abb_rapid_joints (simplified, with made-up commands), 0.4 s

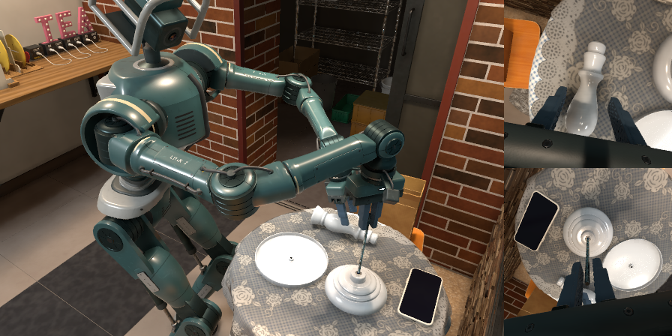R joints 86 21 -72 59 -103 102 94, 597 -167 978, 1 -1 -100, -85 -53 0, 15. L joints 79 19 -94 81 -114 69 52, 557 40 830, 30 -8 -95, -25 -97 0, 58. Torso joints 364. Base. Camera 542 -892 1562, -23 81 -54, 96 27 -1
T_ROB_R: MoveAbsJ [86.1,20.9,-71.6,58.8,-102.6,102.5,93.8], v10, fine, tool0;
T_ROB_R: g_MoveTo 14.8;
T_ROB_L: MoveAbsJ [78.6,19.2,-94.0,81.4,-114.3,69.0,52.4], v10, fine, tool0;
T_ROB_L: g_MoveTo 57.8;
Set_torso [363.9];
Set_base [0.0,0.0,0.0];

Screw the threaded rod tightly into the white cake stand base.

T_ROB_R: MoveAbsJ [87.3,21.1,-74.1,58.3,-100.1,101.3,41.7], v30, fine, tool0;
Set_base [-0.1,0.0,0.0];
